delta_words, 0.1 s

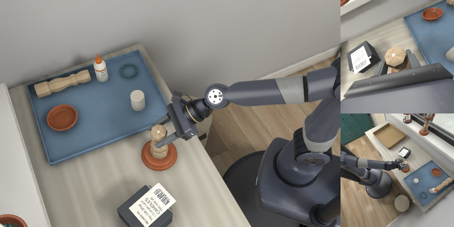R -22 950 498, -78 56 -28, -33 1 94, 50. Base. Camera 1080, 2 85 52, 100 -2 0

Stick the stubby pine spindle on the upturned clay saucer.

R right 1 down 3 close 10
